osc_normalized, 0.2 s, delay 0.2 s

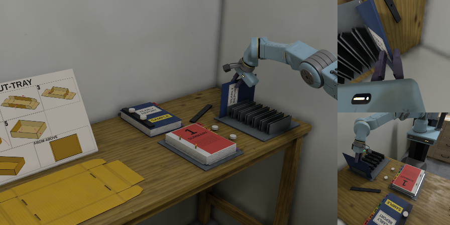R 862 -157 952, 54 0 -84, 84 0 54, 16. Base. Camera -179 1120 1531, 68 -60 -41, -65 -76 3

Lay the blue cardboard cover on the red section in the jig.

[-0.005, -0.004, 0.073, 0.000, 0.000, 0.000, 1.00, 0.000, 0.000, 0.000]
